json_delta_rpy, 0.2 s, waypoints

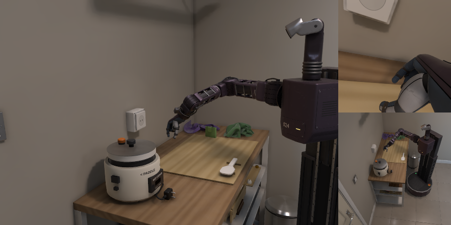R 439 -474 149, 24 14 -96, 30 -95 -6, 23, tips 13 14 104, 13 63 105, 5 36 62, -8 33 55, -18 33 50. Base. Camera 885 843 588, -31 -93 -22, -95 32 -3

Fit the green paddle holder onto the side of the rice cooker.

{"arm": {"position": {"x": -43.1, "y": -33.4, "z": -2.7}, "rotation": {"roll": 0.1, "pitch": 2.6, "yaw": -9.0}, "grip": 0.33, "thumb": {"thumb_x": 0.0, "thumb_y": -1.5, "thumb_z": 0.1}, "index": {"index_x": 0.0, "index_y": 3.1, "index_z": 0.4}, "middle": {"middle_x": -0.5, "middle_y": 0.1, "middle_z": 0.7}, "ring": {"ring_x": 0.2, "ring_y": 0.0, "ring_z": 0.4}, "little": {"little_x": 0.3, "little_y": 0.1, "little_z": 0.4}}, "base": {"forward": 0.0, "left": -0.2, "turn_left": 0.0}}
